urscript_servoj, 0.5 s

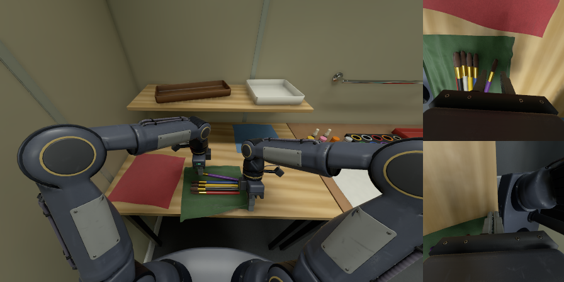R joints -8 19 11 114 -11 81 -60, 279 -144 20, -47 0 -88, -88 0 47, 2. L joints -22 30 10 94 -24 69 -48, 433 46 41, 0 0 -100, 100 0 0, 30. Torso joints 309. Base. Head 0 42. Camera 56 0 549, 74 0 -67, 0 -100 0
servoj([-0.1477, 0.3298, 0.1854, 1.9889, -0.1904, 1.4138, -1.0550]) # right
rq_move(251) # right
servoj([-0.3887, 0.5219, 0.1710, 1.6420, -0.4119, 1.2036, -0.8336]) # left
rq_move(185) # left
set_torso([0.309])
set_base([0.000, 0.000, 0.0000])
set_head([-0.0012, 0.7347])

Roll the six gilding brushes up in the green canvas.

rq_move(245) # right
servoj([-0.4706, 0.5748, 0.1897, 1.6174, -0.4087, 1.2059, -0.7349]) # left
set_base([0.000, 0.000, -0.0001])
set_head([-0.0012, 0.7361])
